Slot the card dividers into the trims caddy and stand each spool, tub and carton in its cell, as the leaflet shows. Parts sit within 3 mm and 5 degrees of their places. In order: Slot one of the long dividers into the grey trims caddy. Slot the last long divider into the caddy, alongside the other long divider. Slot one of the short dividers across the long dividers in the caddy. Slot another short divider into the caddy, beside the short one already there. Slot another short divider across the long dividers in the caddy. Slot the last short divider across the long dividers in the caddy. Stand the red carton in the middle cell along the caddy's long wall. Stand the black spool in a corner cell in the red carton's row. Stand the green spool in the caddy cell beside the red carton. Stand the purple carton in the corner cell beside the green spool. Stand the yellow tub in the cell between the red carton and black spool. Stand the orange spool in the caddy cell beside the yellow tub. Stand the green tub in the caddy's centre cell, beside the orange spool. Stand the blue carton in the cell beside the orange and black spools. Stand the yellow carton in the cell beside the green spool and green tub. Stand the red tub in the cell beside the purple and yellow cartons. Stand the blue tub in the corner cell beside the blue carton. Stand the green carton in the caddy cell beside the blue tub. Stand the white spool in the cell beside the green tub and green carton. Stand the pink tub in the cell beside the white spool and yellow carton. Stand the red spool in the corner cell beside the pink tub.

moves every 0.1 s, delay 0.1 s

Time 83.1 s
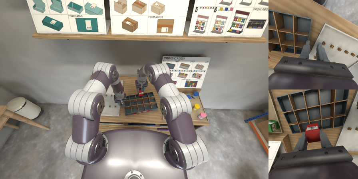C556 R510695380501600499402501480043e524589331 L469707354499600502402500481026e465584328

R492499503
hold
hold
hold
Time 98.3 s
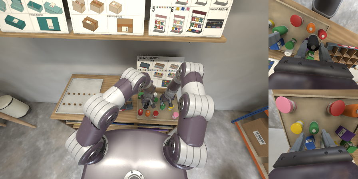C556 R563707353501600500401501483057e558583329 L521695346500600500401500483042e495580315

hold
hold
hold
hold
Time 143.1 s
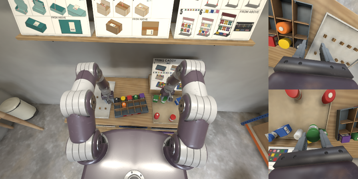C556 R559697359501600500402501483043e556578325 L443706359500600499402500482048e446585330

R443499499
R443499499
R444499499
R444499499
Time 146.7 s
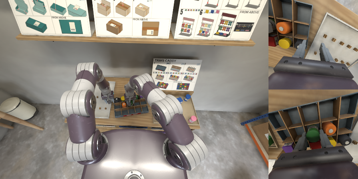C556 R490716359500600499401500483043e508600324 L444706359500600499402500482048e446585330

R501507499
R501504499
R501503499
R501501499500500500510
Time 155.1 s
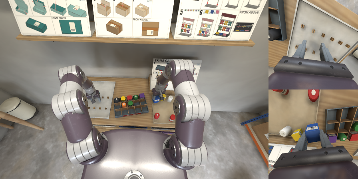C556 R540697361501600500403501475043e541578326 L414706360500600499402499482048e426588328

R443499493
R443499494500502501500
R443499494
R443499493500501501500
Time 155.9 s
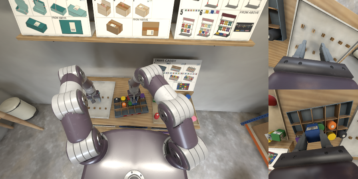C556 R492697357501600500402501480043e511582320 L414706360500600499402499482048e427588328

R443499494500501501500
R444499494500502501500
R449499494
R457499494500501501500
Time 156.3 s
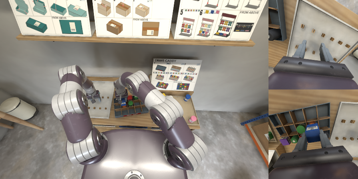C556 R469697355501600500402501482043e499589316 L414706360500600499402499482048e427588328

R469498496
R480498497
R491498499
hold
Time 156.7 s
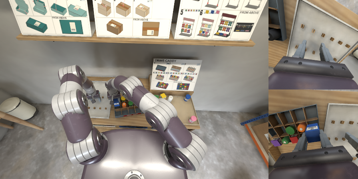C556 R460697354501600500402501483043e494593314 L414706360500600499402499482048e427588328

R501499499500500501500
R501499499
hold
hold
hold
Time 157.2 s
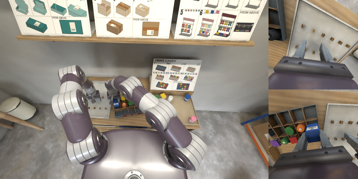C556 R459697354500600500402500483043e494593314 L414706360500600499402499482048e427588328

R502499499
R503499499
hold
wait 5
R501501499
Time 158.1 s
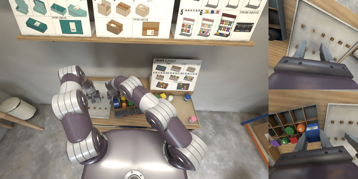C556 R460697354500600500402500483043e495593314 L414706360500600499402499482048e427588328

R502504500501500501500
R502510500
R501516499
R501524499
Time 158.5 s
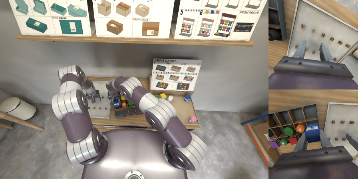C556 R460702354500600500402500483043e494597315 L414706360500600499402499482048e427588328

R501528499
R501529499
R501526499
R501519499
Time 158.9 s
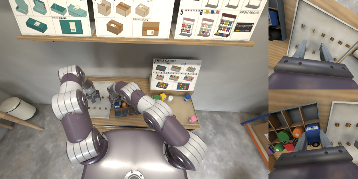C556 R460714354500600500402500483043e494608316 L414706360500600499402499482048e427588328

R501512499
R501507499
R501505499
R501502499
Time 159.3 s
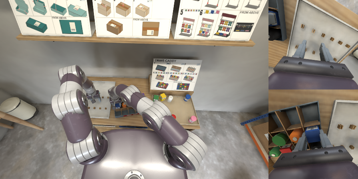C556 R460718354499600501402500483043e494612316 L414706360500600499402499482048e427588328

R501501499501500500510
R501500499500500500506
hold
hold
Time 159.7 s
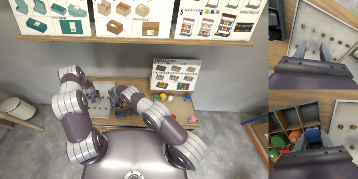C556 R460719354499600501402500483049e494613316 L414706360500600499402499482048e427588328

hold
hold
R501493499
R501486498
R502477499
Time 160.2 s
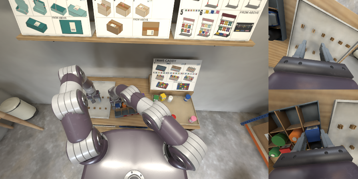C556 R460716354499600501402499483049e494610316 L414706360500600499402499482048e427588328

R504472499
R511477501
R521486503500499500500
R535494507500498500500
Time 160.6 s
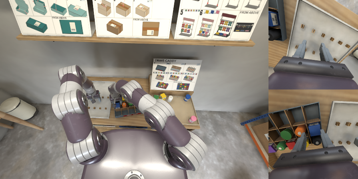C556 R464708355499600501402499482049e496600317 L414706360500600499402500482048e427588328

R545497510500498500500
R552499511500497499500
R555499511500497499500
R557499511500497499500
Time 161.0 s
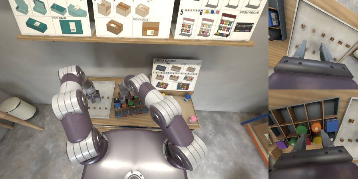C556 R484707359499600501402499478049e507594322 L414706360500600499402499482048e427588328

R556499512500497499500
R556500512500496499500
R557500512500496499500
R557499512500497499500
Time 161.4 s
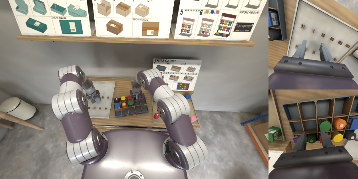C556 R507707364499600500404499473049e521591327 L414706360500600499402500482048e427588328

R557499512500497499500
R557499511500497499500
R557500511500497499500
R557499512500496499500
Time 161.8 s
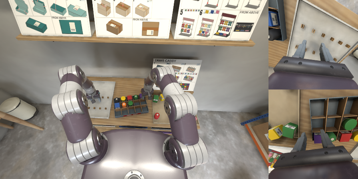C556 R530707369499600500405499469049e536591331 L414706360500600499402499482048e426588328

R557499512500496499500
R557499513501497499500
R555500512501497499500
R551499511500497499500
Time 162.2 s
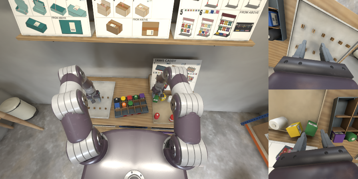C556 R553707375500600500407500464049e550593332 L414706360500600499402499482048e426588328

R543499509500497499500
R531499506
R520499504
R510499501
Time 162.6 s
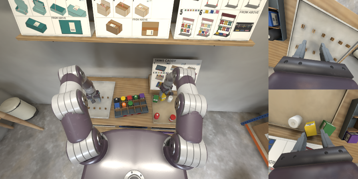C556 R567707377500600500408500462049e559596333 L413706360500600499402499482048e426588328

hold
hold
hold
hold
hold
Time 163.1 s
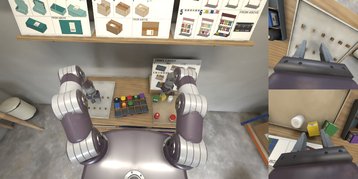C556 R568707378500600500408500462049e559597333 L414706360500600499402499482048e426588328

R499499499
hold
hold
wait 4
R500505500
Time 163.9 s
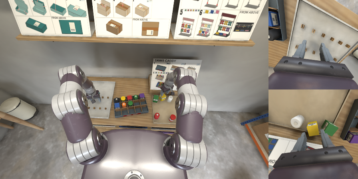C556 R568707378500600500408500462049e559597333 L414706360500600499402499482048e426588328

R500512500
R500518500500499501500
R501521500
R501519500
